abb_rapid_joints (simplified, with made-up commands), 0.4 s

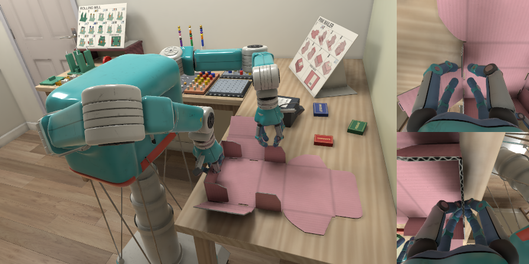R joints 114 44 -105 123 102 -43 -47, 336 -45 53, -1 27 -96, -78 60 18, 1, tips 0 -7 122, 7 0 121, 0 8 122, -7 0 122. L joints 84 38 -63 96 84 -97 -144, 476 102 84, 8 1 -100, 80 -60 6, 29, tips 0 21 123, 22 0 123, 0 -22 123, -21 0 123. Torso joints 382. Base. Camera 647 -653 609, -42 74 -52, 90 43 -11
T_ROB_R: MoveAbsJ [113.9,44.2,-104.8,123.3,102.0,-43.2,-47.4], v10, fine, tool0;
T_ROB_R: g_MoveTo 1.4;
T_ROB_R: Set_thumb [0.0,-6.9,121.7];
T_ROB_R: Set_index [7.2,0.0,121.3];
T_ROB_R: Set_middle [0.0,8.0,121.8];
T_ROB_R: Set_ring [-7.2,0.0,122.1];
T_ROB_L: MoveAbsJ [83.7,38.1,-62.9,95.8,83.8,-97.2,-143.7], v10, fine, tool0;
T_ROB_L: g_MoveTo 29.0;
T_ROB_L: Set_thumb [0.0,20.7,123.2];
T_ROB_L: Set_index [21.5,0.0,122.9];
T_ROB_L: Set_middle [0.0,-21.7,122.9];
T_ROB_L: Set_ring [-20.9,0.0,123.2];
Set_torso [382.1];
Set_base [0.0,0.0,0.0];

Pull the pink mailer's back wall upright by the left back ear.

T_ROB_R: MoveAbsJ [112.9,43.0,-105.8,122.6,100.9,-42.8,-47.0], v20, fine, tool0;
T_ROB_R: g_MoveTo 0.5;
T_ROB_R: Set_thumb [0.0,13.8,106.6];
T_ROB_R: Set_index [-21.5,0.0,96.9];
T_ROB_R: Set_middle [0.0,-22.2,96.9];
T_ROB_R: Set_ring [23.6,0.0,95.6];
T_ROB_L: MoveAbsJ [80.3,36.9,-65.1,94.1,80.1,-93.9,-145.4], v150, fine, tool0;
T_ROB_L: g_MoveTo 15.7;
T_ROB_L: Set_thumb [0.0,13.1,123.2];
T_ROB_L: Set_index [15.2,0.0,122.9];
T_ROB_L: Set_middle [0.0,-14.6,123.0];
T_ROB_L: Set_ring [-13.6,0.0,123.3];
Set_base [-0.1,0.0,0.0];
